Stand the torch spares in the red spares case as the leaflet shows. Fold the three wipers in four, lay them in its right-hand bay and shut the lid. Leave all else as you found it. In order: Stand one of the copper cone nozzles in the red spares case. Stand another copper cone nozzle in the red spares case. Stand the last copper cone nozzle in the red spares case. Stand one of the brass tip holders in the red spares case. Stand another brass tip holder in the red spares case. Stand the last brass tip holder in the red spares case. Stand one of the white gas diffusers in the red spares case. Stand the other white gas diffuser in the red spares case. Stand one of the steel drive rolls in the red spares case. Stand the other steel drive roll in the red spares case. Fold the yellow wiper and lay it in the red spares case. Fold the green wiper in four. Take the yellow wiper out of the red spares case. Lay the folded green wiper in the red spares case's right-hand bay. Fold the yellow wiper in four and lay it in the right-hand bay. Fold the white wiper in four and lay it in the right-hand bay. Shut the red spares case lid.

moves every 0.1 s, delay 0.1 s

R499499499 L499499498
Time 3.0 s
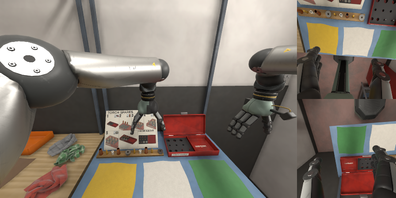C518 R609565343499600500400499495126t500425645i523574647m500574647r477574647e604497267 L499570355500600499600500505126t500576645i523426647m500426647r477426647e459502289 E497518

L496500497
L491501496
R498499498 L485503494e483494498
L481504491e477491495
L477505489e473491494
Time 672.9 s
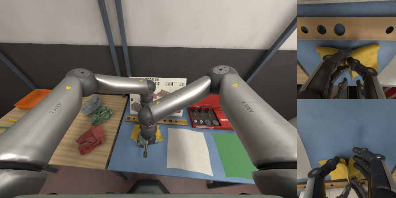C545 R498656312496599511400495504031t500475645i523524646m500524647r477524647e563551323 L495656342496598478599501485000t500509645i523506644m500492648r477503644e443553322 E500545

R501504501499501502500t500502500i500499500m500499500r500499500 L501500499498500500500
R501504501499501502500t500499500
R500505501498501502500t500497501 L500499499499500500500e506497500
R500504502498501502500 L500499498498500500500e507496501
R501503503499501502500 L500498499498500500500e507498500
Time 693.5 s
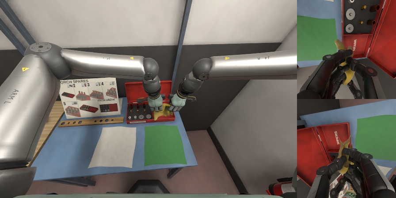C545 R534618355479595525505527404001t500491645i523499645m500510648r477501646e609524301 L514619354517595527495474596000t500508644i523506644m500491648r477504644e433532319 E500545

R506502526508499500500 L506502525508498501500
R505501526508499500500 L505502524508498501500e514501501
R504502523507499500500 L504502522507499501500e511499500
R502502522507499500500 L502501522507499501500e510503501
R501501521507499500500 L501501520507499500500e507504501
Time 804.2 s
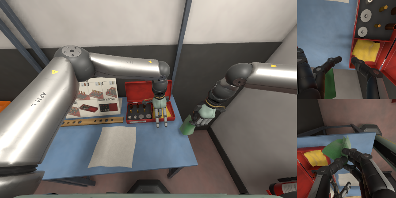C545 R567621327484599498510500400000t500492646i523499645m500509649r477496644e631530279 L516630351506600501491500600023t500521645i523398630m500480646r477398629e449535320 E500545

R518498496500500498500 L496511518500500503500
R518498496 L496512517
R518498495500500498500 L496514516501500501500
R517498496 L496515515501500501500
R517498496500500498500 L496515515500500501500
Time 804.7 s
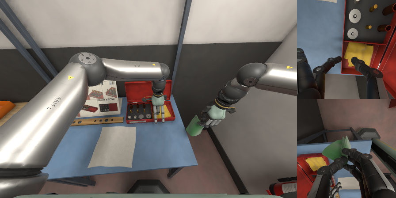C545 R578620325487599498510500400000t500492646i523499645m500509649r477496644e635532273 L514637361502600500491500600023t500521645i523398630m500480646r477398629e456541320 E500545

R517498496e505501491 L497515513500500501500
R516499496 L497513511
R512498497500500499500 L497511508
R509499496500500498500 L497509507501500501500
R507498497 L498507505
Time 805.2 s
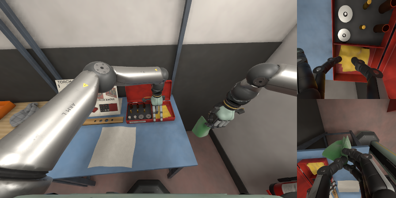C545 R586620324489599498509499400000t500492646i523499645m500509649r477496644e637534268 L513645368501600500491500600023t500521645i523398630m500480646r477398629e462547319 E500545

R505499498 L499505503
R502499499 L498502501
L498499499500500500500
hold
L499499499
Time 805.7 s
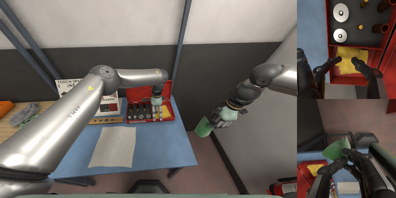C545 R588620324490599498510499400000t500492646i523499645m500509649r477496644e638534267 L512647369500600500491500600023t500521645i523398630m500480646r477398629e463548319 E500545

hold
hold
hold
hold
hold
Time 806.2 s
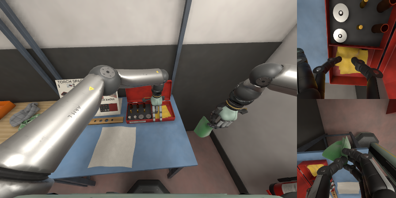C545 R588620324490599498510499400000t500492646i523499645m500509649r477496644e638534267 L512647370500600500491500600023t500521645i523398630m500480646r477398629e463548319 E500545

hold
hold
hold
hold
hold
hold
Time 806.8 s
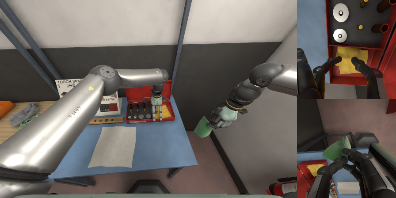C545 R588620324490599498510499400000t500492646i523499645m500509649r477496644e638534267 L512647370500600500491500600023t500521645i523398630m500480646r477398629e463548319 E500545

hold
L499500498
L498502498
L498503499
L498504500
L498505499
L498505498
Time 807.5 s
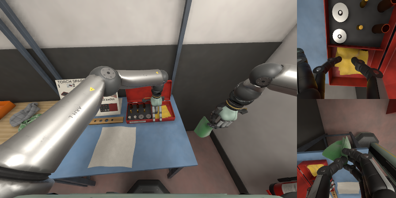C545 R588620324490599498510499400000t500492646i523499645m500509649r477496644e638534267 L512649370500600500491500600023t500521645i523398630m500480646r477398629e464550319 E500545

L498504499
L498504499
L498505498
L498505499
L499505499500500500500
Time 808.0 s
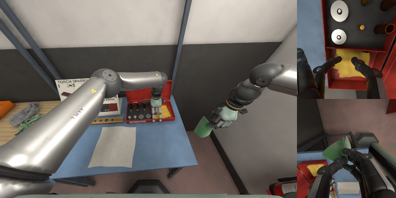C545 R588620324490599498510499400000t500492646i523499645m500509649r477496644e638534267 L512652370500600500491500600023t500521645i523398630m500480646r477398629e464552319 E500545

L499505498
L499504498
L498504499
L499505499
L499505499
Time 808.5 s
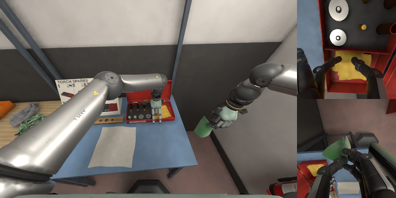C545 R588620324490599498510499400000t500492646i523499645m500509649r477496644e638534267 L512655370500600500491500600023t500521645i523398630m500480646r477398629e465554319 E500545

L499504498
L499504498
L499505498
L498505498
L498505498
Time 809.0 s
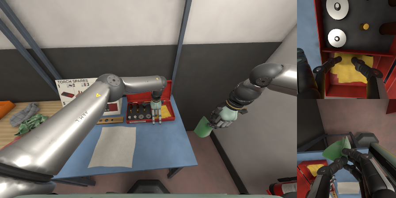C545 R588620324490599498510499400000t500492646i523499645m500509649r477496644e638534267 L512659370500600500491500600023t500521645i523398630m500480646r477398629e466556318 E500545

L499504499
L499504499
L499504499
L499504498
L499503498
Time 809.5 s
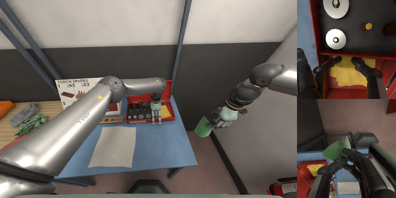C545 R588620324490599498510499400000t500492646i523499645m500509649r477496644e638534267 L512661370500600500491500600023t500521645i523398630m500480646r477398629e467559318 E500545

hold
hold
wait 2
L498499498
L497498498
Lm500499501
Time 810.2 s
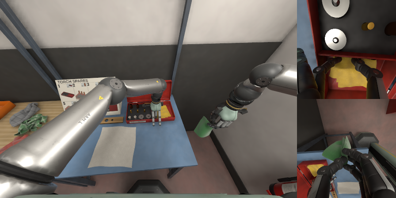C545 R588620324490599498510499400000t500492646i523499645m500509649r477496644e638534267 L512662370500600500491500600023t500521645i523398630m500480646r477398629e466559318 E500545

hold
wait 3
L499500499
L499501499
L499502498m500500499
L499502498
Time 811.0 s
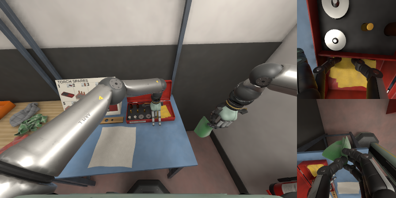C545 R588620324490599498510499400000t500492646i523499645m500509649r477496644e638534267 L512662370500600500491500600024t500521645i523398630m500480647r477398629e467559318 E500545

hold
L498502499
hold
Lt500501500m500500501
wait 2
Lt500498500m500501501
Lt500496500m500504500
hold
L499501498t500496500m500504500
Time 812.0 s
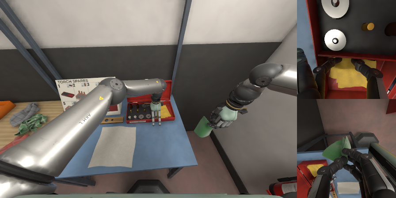C545 R588620324490599498510499400000t500492646i523499645m500509649r477496644e638534267 L512663370500600500491500600019t500520645i523398630m500483646r477398629e467559318 E500545

Lt500496500m500503501
Lt500496500m500503501
L498502498t500495500m500504500
Lm500504500
L498501499t500495500m500504500
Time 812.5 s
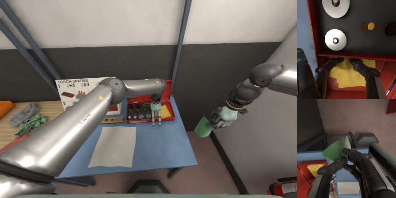C545 R588620324490599498510499400000t500492646i523499645m500509649r477496644e638534267 L512662370500600500491500600011t500515645i523398630m500486646r477398629e467559318 E500545

Lt500495500m500504500
L498502498t500495500m500504500
Lt500495500m500504500
Lt500495500m500504501
Lt500495500m500504501
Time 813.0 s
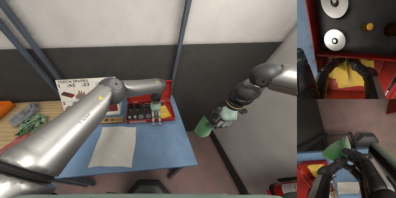C545 R588620324490599498510499400000t500492646i523499645m500509649r477496644e638534267 L512662370500600501491499600001t500510645i523398630m500491646r477398629e467559318 E500545

Lt500499500m500505500
L499502497m500503500
Lt500494498m500507497r500501501
L499502498t500489496i500503503m500512494r500506505
Lt500486494i500507506m500517491
Li500508506r500506505
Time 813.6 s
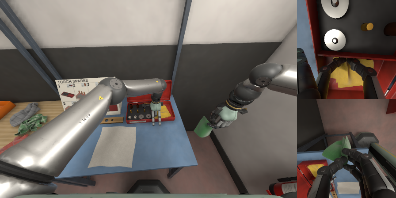C545 R588620324490599498510499400000t500492646i523499645m500509649r477496644e638534267 L512662370500600500491500600000t500509646i523400632m500493647r477401633e467559318 E500545

Li500507506r500506505
Li500506505r500506505
Li500507504r500507505
hold
Li500503502
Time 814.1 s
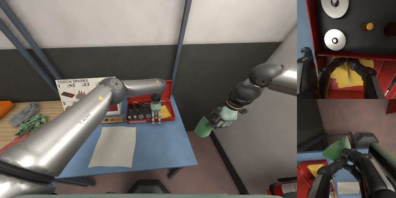C545 R588620324490599498510499400000t500492646i523499645m500509649r477496644e638534267 L512662370500600500491500600000t500509646i523412641m500493647r477410639e467559318 E500545

Lr500504502
Lr500504502
Lr500505503
R499499499 Lr500505503
hold
hold
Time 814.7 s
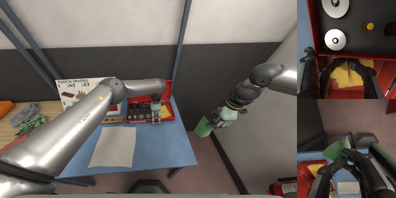C545 R588620324490599498510499400000t500492646i523499645m500509649r477496644e638534267 L512662370500600500491500600000t500509646i523413641m500493647r477417643e467559318 E500545

Lr500501500
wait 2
L499498498r500502501
Lm500516492r500503501
L499495499t500488494
L499491499
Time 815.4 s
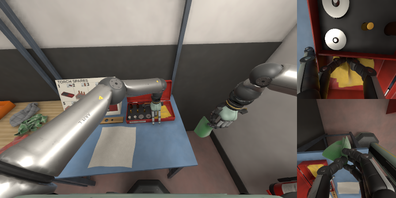C545 R588620324490599498510499400000t500492646i523499645m500509649r477496644e638534267 L512661370500600500491500600000t500509646i523413641m500493647r477421645e467558318 E500545

L500489498t500488495r500501500
L501489498m500516493
L501488499
L502488499
L502488498499500500500
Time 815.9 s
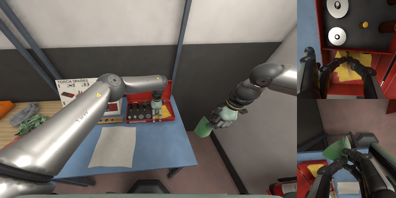C545 R588620324490599498510499400000t500492646i523499645m500509649r477496644e638534267 L513656370500600500491500600000t500509646i523413641m500493647r477422645e467555318 E500545

L502488498
L502488499
L503489499
L503490499
L502491498
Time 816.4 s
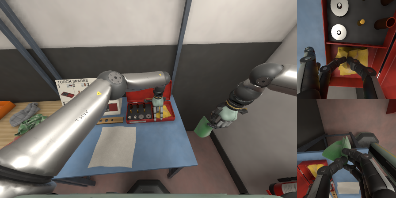C545 R588620324490599498510499400000t500492646i523499645m500509649r477496644e638534267 L515650370500600499491501600000t500509646i523413641m500493647r477422645e469552317 E500545

L501493498
L500495499
hold
hold
L498499498
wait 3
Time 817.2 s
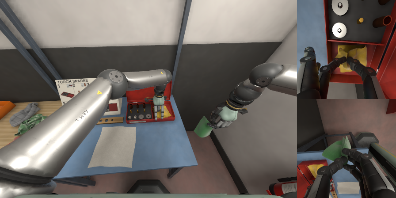C545 R588620324490599498510499400000t500492646i523499645m500509649r477496644e638534267 L516648371500600499491501600000t500509646i523413641m500493647r477422645e469551317 E500545

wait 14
L500497498
L500495499
L501493499
L502491499
L502490499
L502489499
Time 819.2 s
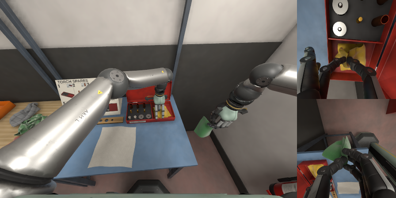C545 R588620324490599498510499400000t500492646i523499645m500509649r477496644e638534267 L517645371500600499491501600000t500509646i523413641m500493647r477422645e471549317 E500545

L504487500
L504485500501500500500
L504483499
L504482499
L503479499
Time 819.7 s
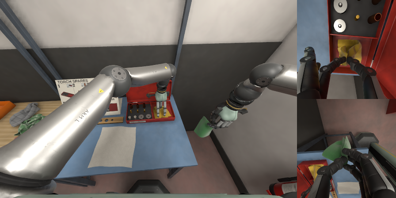C545 R588620324490599498510499400000t500492646i523499645m500509649r477496644e638534267 L520637372500600500491500600000t500509646i523413641m500493647r477422645e474545315 E500545

L503478498
L502478496501500500500
L501478495502500500500
L499478495502500500500
L499478494502500500500
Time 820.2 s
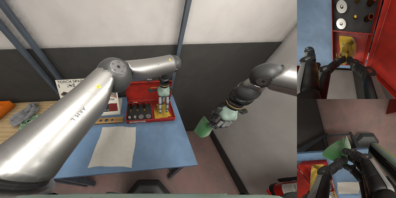C545 R588620324490599498510499400000t500492646i523499645m500509649r477496644e638534267 L522626371500600502491498600000t500509646i523413641m500493647r477422645e473538314 E500545

L499477494e496482497
L498477493501500500500e496480496
L499478492502500500500e496482496
L499479491
L499480489501501500500
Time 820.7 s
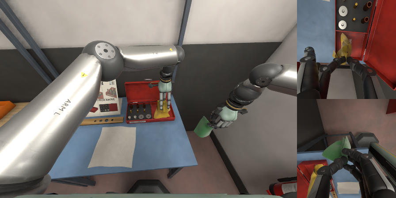C545 R588620324490599498510499400000t500492646i523499645m500509649r477496644e638534267 L523614368500600506491494599000t500509646i523413641m500493647r477422645e469527313 E500545

L499481487501502500500e495484496
L499484484500504500500e496482494
L500485482499505500500e496484494
L500487480499506500500
L500489479498506500500
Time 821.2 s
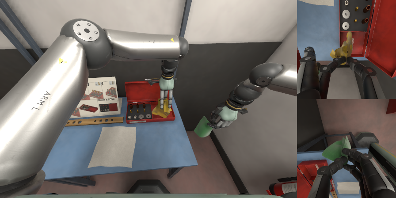C545 R588620324490599498510499400000t500492646i523499645m500509649r477496644e638534267 L523605361500600506498494600000t500509646i523413641m500493647r477422645e464517310 E500545

L500492479498505500500
L501493479499506500500
L501494478499507500500
L501495479499508500500
L501496479499511500500
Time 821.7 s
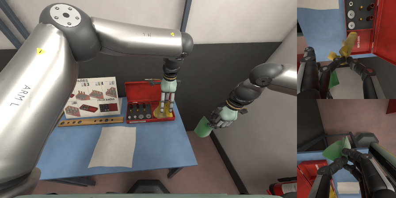C545 R588620324490599498510499400000t500492646i523499645m500509649r477496644e638534267 L524601350500600504510496599000t500509646i523413641m500493647r477422645e460513309 E500545

L501497480498513500500
L501498480498513500500
L501499480499513500500
L501499481499512501500
L501499482499511501500
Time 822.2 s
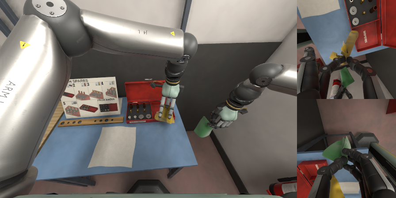C545 R588620324490599498510499400000t500492646i523499645m500509649r477496644e638534267 L526600339501600502533498594000t500509646i523413641m500493647r477422645e458510308 E500545

L501499483499511500500
L501499485499510500500
L501499486499508500500
L500499488500507500500
L500499490500506500500
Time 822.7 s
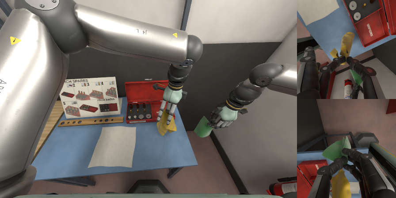C545 R588620324490599498510499400000t500492646i523499645m500509649r477496644e638534267 L527600331500600501550499587000t500508646i523413641m500493647r477422645e458508307 E500545

L500499491499505500500
L499500492499504500500
L499500494500503500500
hold
L499499498500501500500
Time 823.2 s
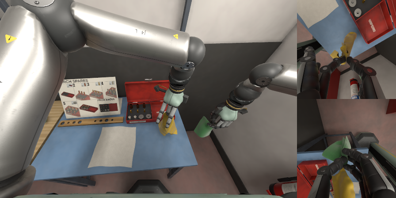C545 R588620324490599498510499400000t500492646i523499645m500509649r477496644e638534267 L527600328500600500557500582000t500508646i523413641m500493647r477422645e458508307 E500545

hold
hold
hold
hold
hold
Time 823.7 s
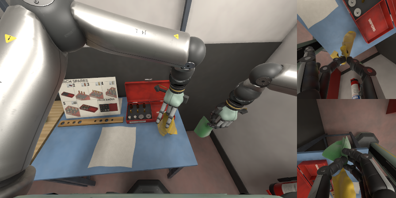C545 R588620324490599498510499400000t500492646i523499645m500509649r477496644e638534267 L527600328500600500557500582000t500508646i523413641m500493647r477422645e458508307 E500545

hold
hold
hold
hold
hold
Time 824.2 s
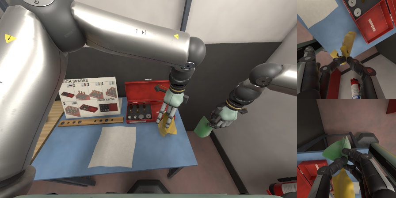C545 R588620324490599498510499400000t500492646i523499645m500509649r477496644e638534267 L527600328500600500557500582000t500508646i523413641m500493647r477422645e458508307 E500545

hold
hold
hold
hold
hold
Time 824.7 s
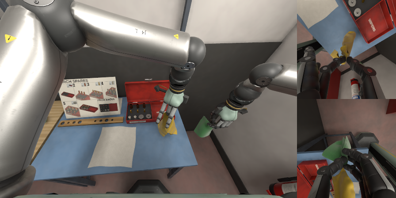C545 R588620324490599498510499400000t500492646i523499645m500509649r477496644e638534267 L527600328500600500557500582000t500508645i523413641m500493647r477422645e458508307 E500545

hold
hold
hold
hold
hold
